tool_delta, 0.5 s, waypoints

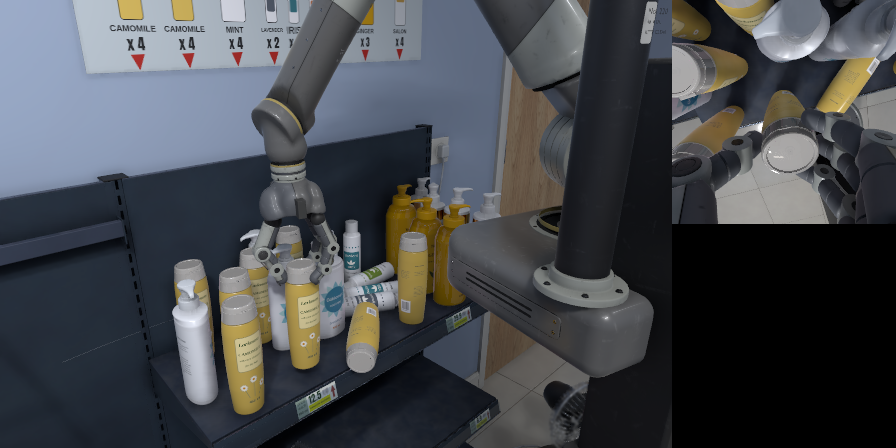R -81 371 803, 3 100 1, 93 -3 36, 51, tips 0 -33 175, 30 26 177, 0 42 179, -30 22 176. Base. Camera 601, -1 33 94, 100 3 0

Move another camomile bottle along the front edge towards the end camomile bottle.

R481467525499500494486t500507499i500498500m500492499r500499500
